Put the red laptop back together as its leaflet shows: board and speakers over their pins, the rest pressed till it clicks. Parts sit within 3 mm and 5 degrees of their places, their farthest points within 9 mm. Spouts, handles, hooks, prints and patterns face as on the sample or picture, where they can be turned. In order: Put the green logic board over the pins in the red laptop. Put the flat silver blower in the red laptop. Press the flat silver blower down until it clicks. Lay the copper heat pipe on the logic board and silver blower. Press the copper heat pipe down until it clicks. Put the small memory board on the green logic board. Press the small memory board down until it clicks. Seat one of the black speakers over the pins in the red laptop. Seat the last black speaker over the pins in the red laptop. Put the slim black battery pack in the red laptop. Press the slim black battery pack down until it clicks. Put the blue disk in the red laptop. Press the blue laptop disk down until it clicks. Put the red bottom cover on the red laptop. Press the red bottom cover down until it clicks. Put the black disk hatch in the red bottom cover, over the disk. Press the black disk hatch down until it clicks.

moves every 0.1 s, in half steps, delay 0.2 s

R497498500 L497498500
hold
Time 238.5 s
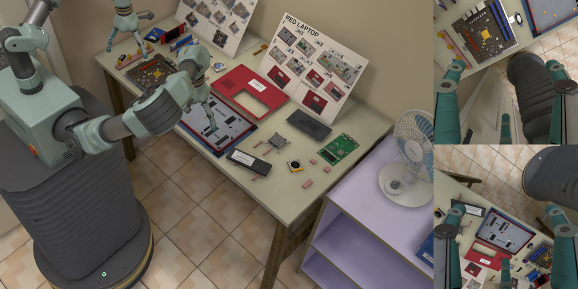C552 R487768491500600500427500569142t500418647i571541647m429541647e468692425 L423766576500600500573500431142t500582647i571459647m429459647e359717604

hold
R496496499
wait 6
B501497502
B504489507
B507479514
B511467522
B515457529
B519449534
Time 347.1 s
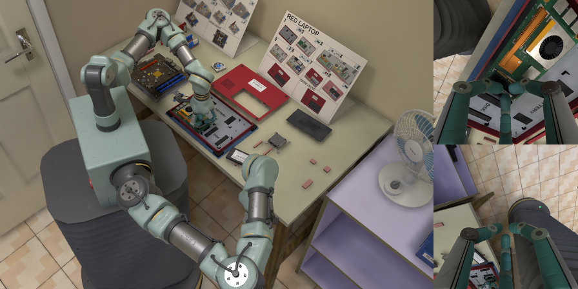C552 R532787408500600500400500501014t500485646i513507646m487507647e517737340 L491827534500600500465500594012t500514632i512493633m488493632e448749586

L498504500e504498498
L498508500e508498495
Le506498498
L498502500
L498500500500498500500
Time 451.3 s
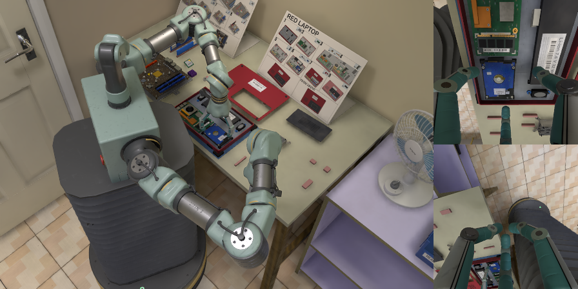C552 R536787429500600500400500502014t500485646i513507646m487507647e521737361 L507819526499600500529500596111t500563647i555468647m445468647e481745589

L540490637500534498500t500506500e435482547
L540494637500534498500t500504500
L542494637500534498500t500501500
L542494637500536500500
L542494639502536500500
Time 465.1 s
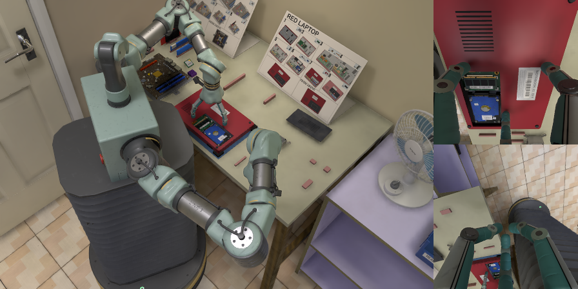C552 R536787429500600500400500502014t500485646i513507646m487507647e521737361 L500823544500600500528500596134t500575647i565462646m435463647e465748602

L496528502500498500500
L496530502
hold
Lt500499500
Li498499501
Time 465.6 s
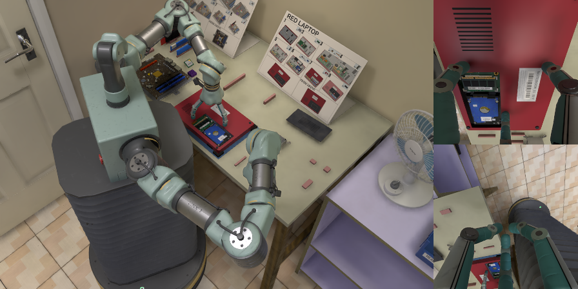C552 R536787429501600500400501502014t500485646i513507646m487507647e521737361 L500825543500600500527500596135t500576646i566463646m436462646e464749602

L496518502
L496508502i497499502
L496496502m498501501
L496488502
L496486500t500499501i497500501m498501500
hold
Li500501499m501500499
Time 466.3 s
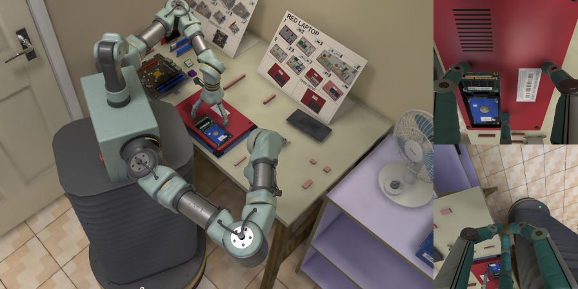C552 R536787429500600500400500502014t500485646i513507646m487507647e521737362 L500824544500600500528500596134t500575646i565462647m435462647e464749602

Li501500499
Lt500501499i502500499
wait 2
Rt500496500i504502500m496503500 L498492502
Rt500487500i511507500m489507500 L496482502
Rt500480500i518510500m482511500 L489460513
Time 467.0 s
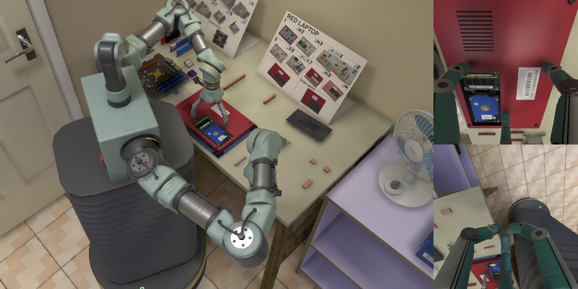C552 R536787429500600500400500502014t500485646i513507646m487507647e521737361 L500823544500600500527500596134t500575646i565463647m435463646e464748602

Rt500476500i522513500m478513500 L478440528
Rt500474500i524514500m476514500 L462420551
Rt500475500i524514500m477513500 L447412570e403442539
L436408585
L433410591
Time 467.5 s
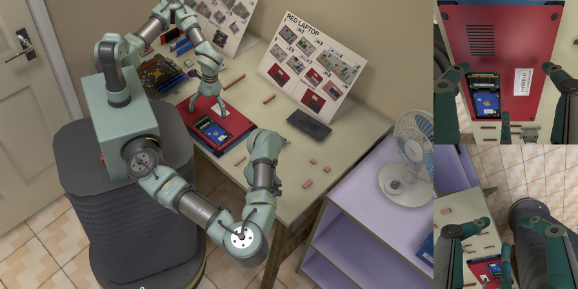C552 R536787429500600500400500502068t500457647i536521647m464521647e521737361 L497815547500600500527500596134t500575646i565463647m435463646e459743605

L431412593
Rt500499500 L435414591
L440424583
L449434568
L463454547
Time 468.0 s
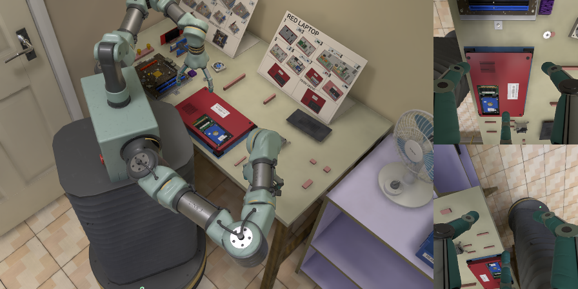C552 R536787429500600500400500502104t500440647i552530647m449530647e520737361 L484796566501600500527500596134t500575646i565463647m435463646e432734613

L476470528
L489486513
hold
hold
hold
